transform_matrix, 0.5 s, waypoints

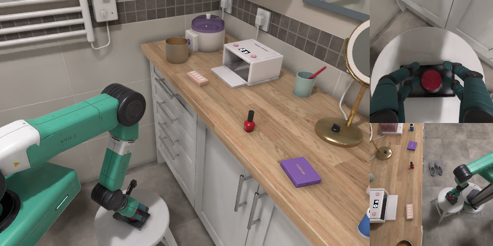R 168 380 479, 5 46 -89, 99 -11 0, 46, tips 18 -31 147, 18 31 147, -18 32 147, -18 -32 147. Camera 578 -205 1423, -27 75 -60, 94 33 0
matrix: 0.098 0.994 0.053 0.168 0.880 -0.111 0.462 0.380 0.465 0.001 -0.885 0.479; gripper: 0.046; thumb: 0.018 -0.031 0.147; index: 0.018 0.031 0.147; middle: -0.018 0.032 0.147; ring: -0.018 -0.032 0.147

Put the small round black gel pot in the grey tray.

matrix: 0.098 0.994 0.054 0.168 0.880 -0.112 0.462 0.380 0.465 0.002 -0.885 0.477; gripper: 0.063; thumb: 0.018 -0.040 0.147; index: 0.018 0.040 0.147; middle: -0.018 0.027 0.146; ring: -0.018 -0.028 0.145
